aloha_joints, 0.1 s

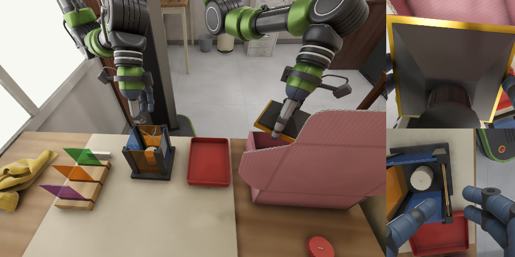R joints -28 14 106 -26 -94 -140, 525 -29 193, -7 2 -100, -94 34 7, 26, tips 0 -22 146, 12 21 146, -12 21 146. L joints 16 32 79 37 -93 121, 667 316 199, -1 -1 -100, 62 -79 0, 107, tips 0 62 146, 12 -63 147, -12 -63 147. Torso joints 695. Base. Camera 936 15 547, -66 15 -74, 26 96 -4
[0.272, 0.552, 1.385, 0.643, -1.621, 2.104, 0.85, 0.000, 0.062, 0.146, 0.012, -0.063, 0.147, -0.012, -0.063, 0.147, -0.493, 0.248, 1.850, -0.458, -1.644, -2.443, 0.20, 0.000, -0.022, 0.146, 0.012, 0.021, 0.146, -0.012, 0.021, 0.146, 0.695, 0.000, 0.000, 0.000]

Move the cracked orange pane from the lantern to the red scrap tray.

[0.287, 0.560, 1.377, 0.631, -1.608, 2.115, 0.73, 0.000, 0.043, 0.148, 0.012, -0.046, 0.149, -0.012, -0.046, 0.149, -0.491, 0.237, 1.843, -0.452, -1.624, -2.433, 0.21, 0.000, -0.022, 0.146, 0.012, 0.021, 0.146, -0.012, 0.021, 0.146, 0.695, 0.000, 0.000, 0.000]
